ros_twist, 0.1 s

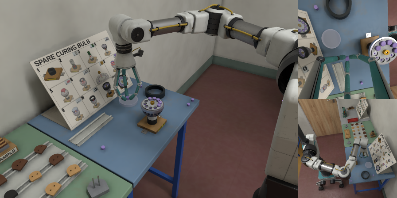R 615 -94 95, -2 0 -100, -75 66 1, 12, tips 0 -13 199, 11 6 199, -11 6 199. Base. Camera 100 528 644, 45 -69 -57, -83 -55 0

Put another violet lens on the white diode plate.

twist: {linear: {x: -0.194, y: -0.012, z: 0.087}, angular: {x: 0.00, y: 0.04, z: -0.01}}
gripper: {position: 0.000}
thumb: {thumb_x: 0.000, thumb_y: 0.000, thumb_z: 0.000}
index: {index_x: 0.000, index_y: 0.000, index_z: 0.000}
middle: {middle_x: 0.000, middle_y: 0.000, middle_z: 0.000}
cmd_vel: {linear: {x: 0.000, y: 0.000}, angular: {z: 0.00}}
